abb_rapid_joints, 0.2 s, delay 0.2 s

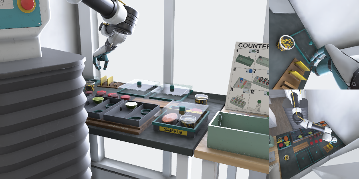R joints 1 63 69 93 -44 -71, 424 -636 104, 23 -26 -94, 85 52 7, 14, tips 15 32 124, 23 61 126, 6 61 125, -10 40 66, -21 39 60. Torso joints 392. Base. Camera -847 279 439, 71 -64 -28, -67 -74 -2
MoveAbsJ [1.5,63.3,69.1,92.9,-43.6,-70.8], vmax, fine, tool0;
g_MoveTo 13.9;
Set_thumb [14.8,32.2,124.4];
Set_index [23.5,61.3,125.5];
Set_middle [5.9,61.0,125.3];
Set_ring [-10.1,40.4,66.2];
Set_little [-21.4,39.1,59.6];
Set_torso [391.5];
Set_base [0.0,0.0,0.0];

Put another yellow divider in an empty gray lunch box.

MoveAbsJ [5.0,58.9,64.8,88.8,-43.7,-71.8], vmax, fine, tool0;
g_MoveTo 14.2;
Set_thumb [14.9,32.0,124.5];
Set_index [23.8,61.9,125.7];
Set_middle [5.9,61.2,125.3];
Set_ring [-10.2,40.4,66.4];
Set_little [-20.7,39.1,59.5];
Set_base [-0.2,0.2,0.0];
